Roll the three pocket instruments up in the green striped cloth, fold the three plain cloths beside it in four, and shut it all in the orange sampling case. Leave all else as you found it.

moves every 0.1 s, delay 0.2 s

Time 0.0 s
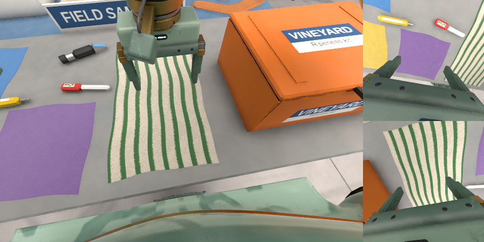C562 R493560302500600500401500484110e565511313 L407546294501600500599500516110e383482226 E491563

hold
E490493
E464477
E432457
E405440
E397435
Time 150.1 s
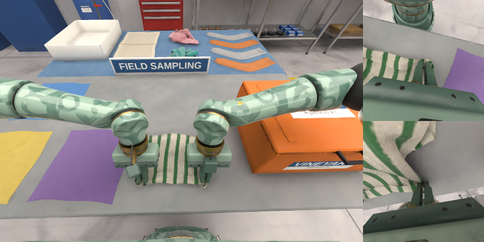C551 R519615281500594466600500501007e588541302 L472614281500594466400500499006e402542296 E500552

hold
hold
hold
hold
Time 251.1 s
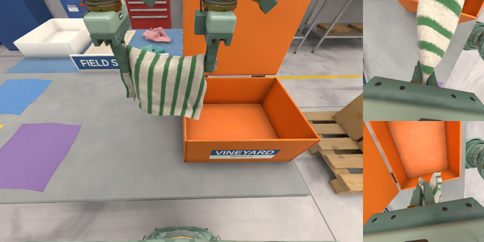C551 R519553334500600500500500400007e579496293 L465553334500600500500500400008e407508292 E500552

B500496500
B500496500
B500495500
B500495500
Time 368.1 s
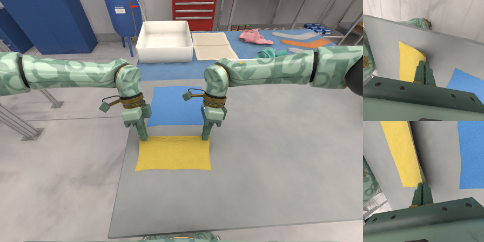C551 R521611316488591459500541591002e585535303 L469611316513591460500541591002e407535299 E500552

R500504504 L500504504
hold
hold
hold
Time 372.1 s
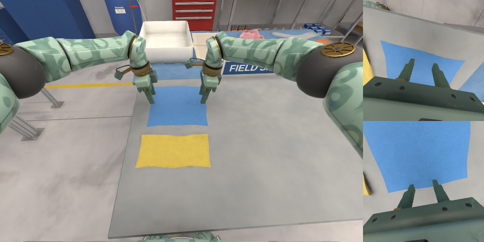C551 R523609366487599500497500600046e567537306 L471608365513599500497500600046e426537305 E500552

R500512501 L501512500
R500510500 L501510501
R501508500500501499500 L501508501
R500504500 L501504500
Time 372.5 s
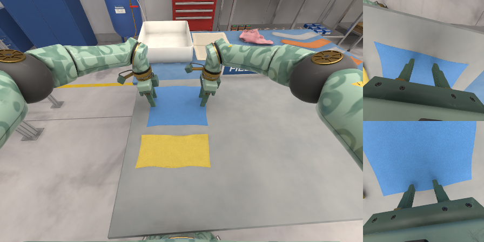C551 R524614367487599500497500600046e566540306 L471613365513599500497500600046e427539305 E500552

R500501500500500500500
hold
hold
R500500499
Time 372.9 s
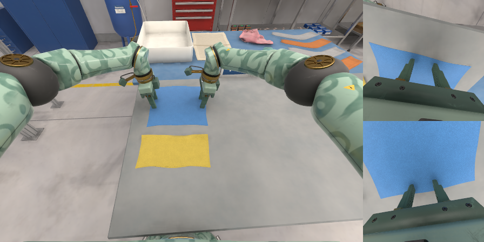C551 R524616367488599499498500600046e565542306 L471615365513599500497500600046e429541305 E500552

R499501499 L500501500
R499502499 L500502500
R500503499 L500503499
L500504499
L500504500
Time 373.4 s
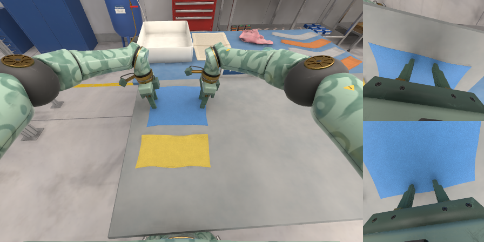C551 R524616367488599500498500600046e565542306 L471616366513599500497500600046e429541306 E500552

R500503499500500500492 L501504500500500500492
hold
L500503500
hold
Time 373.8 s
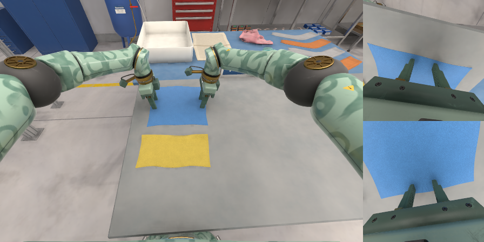C551 R524616367488599500498500600038e565542307 L472617366513599500497500600038e429542306 E500552

R500504500500500500494 L500503500500500500493
L500504500
R500503500500500500492 L500504500500500500493
L500503500
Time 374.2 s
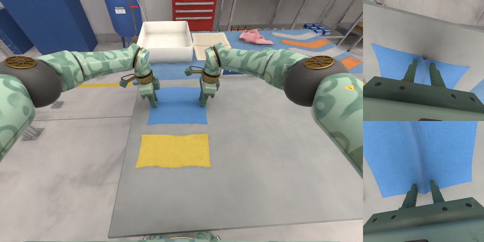C551 R524616367488599500498500600032e565542307 L472616366513599500497500600031e429542306 E500552

R500503501500500500494 L500503500500500500493
hold
R500503500500500500493 L500504500500500500494
hold
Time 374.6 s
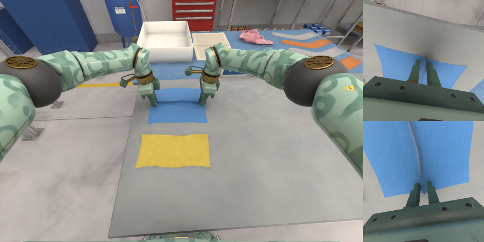C551 R524616367488599500498500600019e565542307 L472616366513599500497500600018e429542306 E500552

R500504500500500500496 L500503500500500500495
hold
hold
R500503500 L500504500
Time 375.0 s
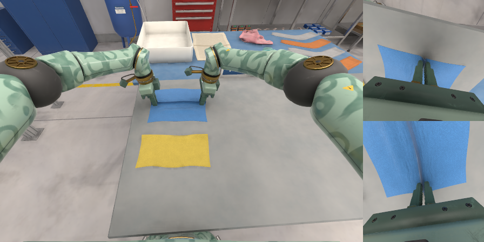C551 R524616367488599500498500600007e565542307 L472616366513599500497500600006e429542306 E500552

hold
R500504500500500500495
hold
R500503500
hold
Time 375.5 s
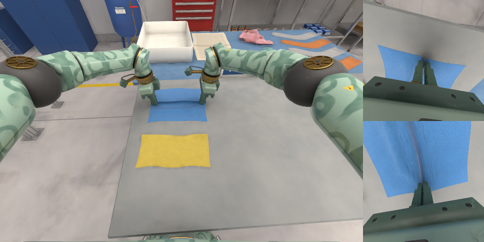C551 R524616367488599500498500600002e565542307 L472616366513599500497500600006e429542306 E500552

hold
R500504500 L499503499
hold
L500504500500500500495
R500503500
hold
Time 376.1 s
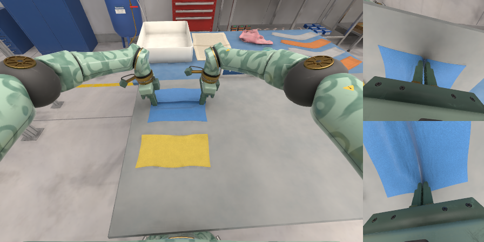C551 R524616367488599500498500600002e565542307 L472616366513599500497500600006e429542306 E500552

hold
R500504500
hold
L500503500
hold
R500503500 L500504500
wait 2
R500499500 L500499499
R500493500 L500493499
R500487500 L499487500500501500500
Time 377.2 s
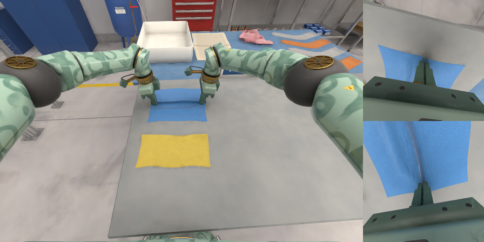C551 R524616367488599500498500600002e565542306 L472616366512599500497500600002e429542306 E500552

R500483499 L500482499
R500482498 L500481499
R500481499 L500481499
R500479500 L500479500
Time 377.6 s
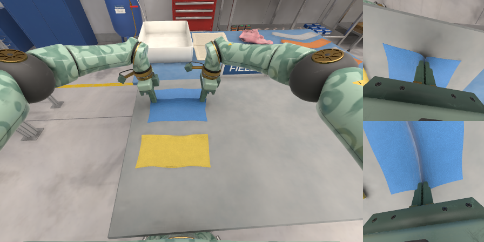C551 R524610367488599500498500600002e567538306 L472610366512599500498500600002e428538305 E500552

R500476500 L500476500500500501500
R500472500 L500471500
R500469499501500500500 L500469500501501500500
R500469499 L500469501
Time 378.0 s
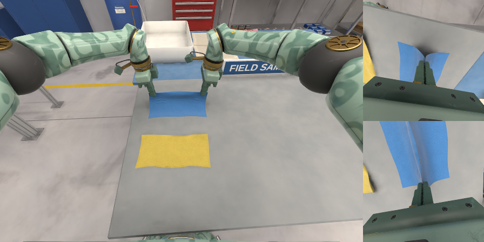C551 R524600367488599500498500600002e568532306 L472600366512599500498500600002e427532305 E500552

R500471500501500500500 L500471501501500500500
R500477500501500501500 L501477501502500500500
R500485500502501500500 L500486500502501500500
R500497498502501500500 L500497499502501500500
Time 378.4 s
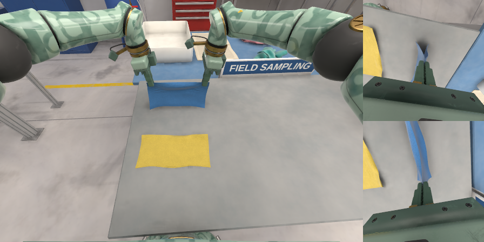C551 R524588367487599502498498600002e569525305 L472588366512599502499498600002e426525304 E500552

R500506497502500500500 L500506497
R500513494502500500500 L501512494502500500500
R500515491503501500500 L500515492503500500500
R500514487504501500500 L499514489504501500500
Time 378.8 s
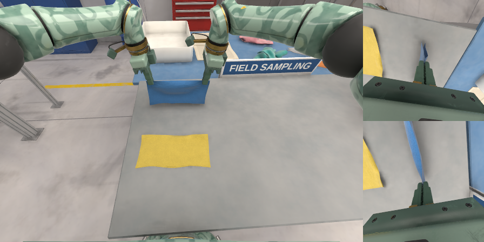C551 R524589366488599505499495600002e572525305 L472590365512599505500495600002e424525304 E500552

R501511484505500500500 L500511485505501500500
R500510481506500500500 L500509481506500500500
R500510480506500500500 L500509479507500500500
R500510480506500500500 L500510480507500500500
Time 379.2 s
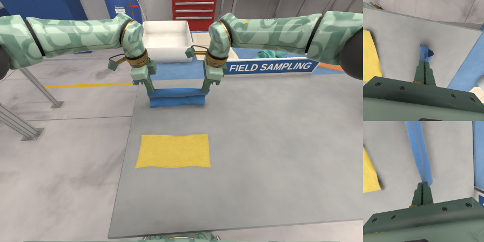C551 R524594361488599511500489599002e579525304 L472595361512599511500489599002e418526302 E500552

R500511481507500500500 L500512481506500500500
R500512482507500500500 L500512482506500500500
R500513482507500500500 L500513482507500500500
R500512483506500500500 L500512483507500500500
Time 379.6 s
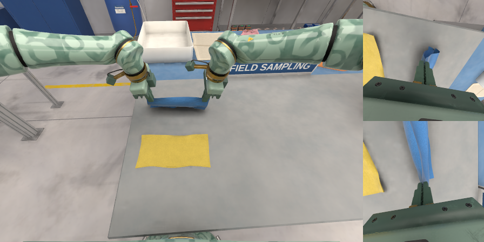C551 R524600352488597522500478597002e588524301 L471600352512597522500478598002e408527299 E500552

R500512484506500500500 L500512484506500500500
R500512485506500500500 L500512485506500500500
R500511486506500500500 L501512486506500500500
R499511487506500500500 L500512486505500500500
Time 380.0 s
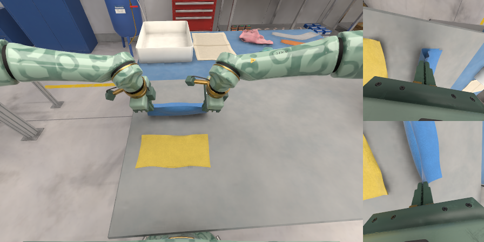C551 R524605345488594531500469595002e592526300 L472605345512594531500468595002e404529297 E500552

R500512487505500500500 L500511487505500500500
R500511488505500500500 L500510488505500500500
R501510489505500500500 L500510489505500500500
R501509491504500500500 L500510490504500500500
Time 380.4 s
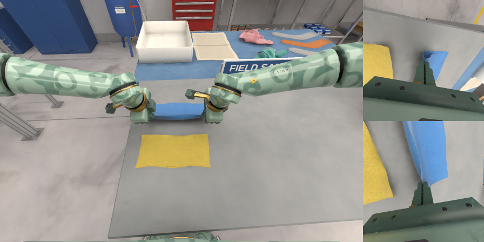C551 R524610340487591538500461592002e593528299 L472610340512592538500461592002e402532296 E500552

R500507492504500500500 L500508492504500500500
R500504495
L499501498
hold
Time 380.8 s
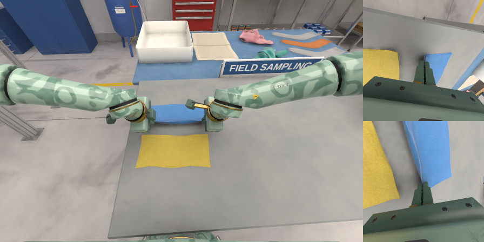C551 R524613337487589543500456590002e594530300 L472613337512589543500456590002e401534296 E500552

hold
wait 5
R500500499500500500510 L500499499500500500510
R500499499500500500508 L500499499500500500508
hold
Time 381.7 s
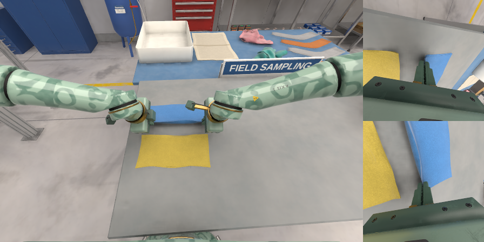C551 R524613337487589543500457590004e594530299 L471613336512589543500457590002e401534295 E500552

hold
R500499499500500500509 L500499499500500500509
hold
R500498498500500500508 L500498498500500500508
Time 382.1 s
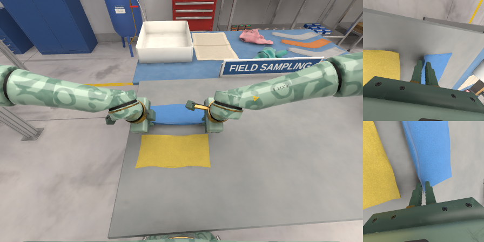C551 R524613337487589543500457590019e594530299 L471613336512590543500457590019e401534295 E500552

R500497497 L500497497
R500495496500500500503 L500495495500500500503
R500492493499500500500 L500491493499500500500
R500487491497500500504 L501487490498500500504
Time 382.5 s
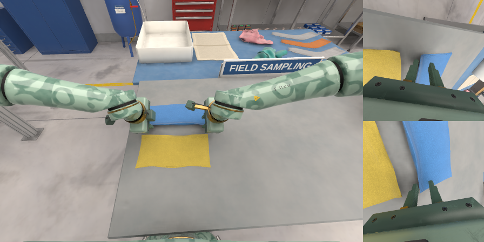C551 R524612336487589543500457590030e594529299 L471612335512590543500457590030e401533295 E500552

R500484490496500500500 L501484489496500500500
R500483490496499500503e501486497 L500484490495501500503
R500485491496498500500e502485496 L499485494496502501500e500486498
R503486492495495499503e504487495 L498486497495505502503
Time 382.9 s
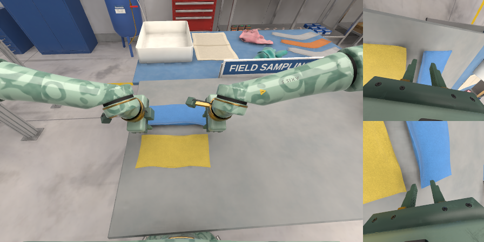C551 R524606332487591539499461592037e595524298 L472606331512592538501461592037e399529294 E500552

R507486494493492498500e506489494 L497484500494508502500
R511487495492488496500 L495485503492511503500
R513487495491486496500 L493486505491514504500
R515488494490485496505 L493488505490516504505
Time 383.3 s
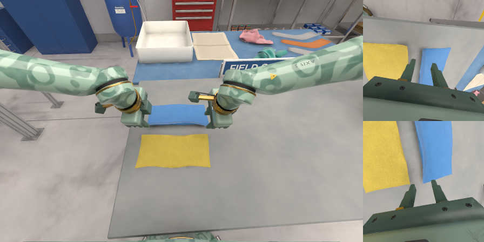C551 R526600329486595529488470594040e598519295 L470600331513595529512470595040e398523292 E500552

R515489493490484496500 L495490504490516504500
R515492493491484496500 L497493504492516504500
R514494494494484496500 L498497505494516504500
R514496493497484496500 L501500505496516504503
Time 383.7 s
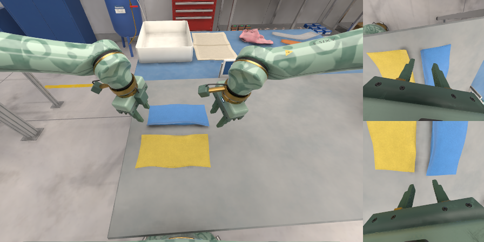C551 R533596326487598512465484592045e602515292 L468596333512598513535484592045e400520293 E500552

R514496493498484496500 L505500506498516504500
R514497492498484496504 L508500506499516504500
R514498491498484496500 L510501507499516504500
R514497491499484496500 L512501506499516504500
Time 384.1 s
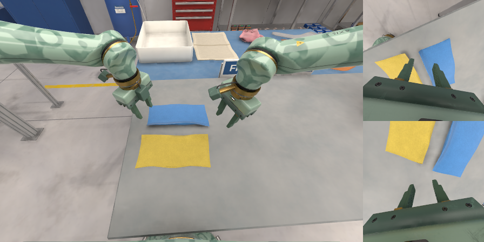C551 R539594324491599506444490582045e604513290 L470596336508599506556490582048e406519296 E500552

R514497491499484496500 L513501506499516503500
R513498491498485496506 L514500506499515503503
R511499491498485496500 L514501506499515504500
R510499491499484496500 L514501507499516504500
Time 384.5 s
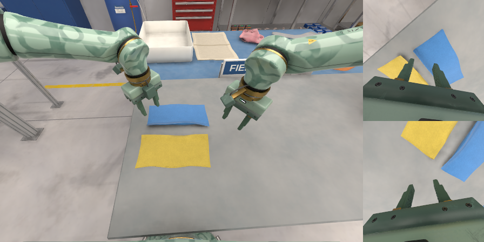C551 R544593320495600502426495567051e607512287 L475596339504600502574495567051e414519300 E500552

R509499491499485497500 L514501506499515503500
R506499491499485498500 L514502505499515502500
R504499492499485499500 L514504505500515501500
R504499492500485499500 L515505506500515500500
